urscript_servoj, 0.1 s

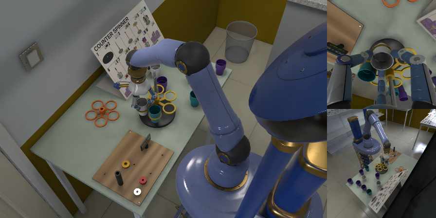R joints 9 27 -5 104 3 49 70, 501 -107 119, 0 0 -100, 8 -100 0, 47, tips 0 -30 146, 28 16 146, -28 16 146. Torso joints 529. Base. Camera -27 550 1156, 33 -51 -79, -86 -51 -2
servoj([0.1656, 0.4690, -0.0874, 1.8114, 0.0462, 0.8630, 1.2166])
rq_move(171)
set_thumb([0.000, -0.030, 0.146])
set_index([0.028, 0.016, 0.146])
set_middle([-0.028, 0.016, 0.146])
set_torso([0.529])
set_base([0.000, 0.000, 0.0000])

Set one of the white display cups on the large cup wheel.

servoj([0.1673, 0.4756, -0.0874, 1.8203, 0.0476, 0.8441, 1.2134])
rq_move(198)
set_thumb([0.000, -0.022, 0.144])
set_index([0.017, 0.010, 0.143])
set_middle([-0.017, 0.010, 0.143])
set_base([0.000, 0.000, 0.0001])
